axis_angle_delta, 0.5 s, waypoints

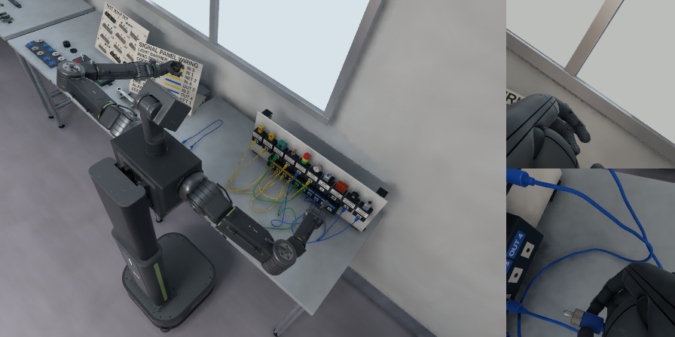R 501 -446 106, 50 63 -59, 5 -70 -71, 3, tips 14 26 90, 15 46 93, 5 37 53, -9 36 47, -18 35 43. L 506 399 390, 56 -79 -26, -82 -58 0, 14, tips 14 -21 91, 14 -58 91, 5 -37 62, -8 -33 56, -18 -33 50. Base. Camera -328 -618 1390, 51 32 -79, 66 -74 13

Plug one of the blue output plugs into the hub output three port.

right position: 8.0 -0.2 -5.3; rotation: -0.09 0.10 -0.99 5.6; gripper: 0.0; thumb: 0.1 1.0 -0.4; index: 0.3 -1.2 -0.7; middle: 0.0 0.0 0.0; ring: 0.0 0.0 0.1; little: 0.1 0.0 0.1
left position: 0.0 0.1 0.0; rotation: -0.67 -0.67 -0.33 0.1; gripper: 1.4; thumb: 0.0 0.0 0.0; index: 0.0 -0.1 0.0; ring: 0.0 0.0 0.0; little: 0.0 0.0 -0.1
base: 0.0 0.0 0.0
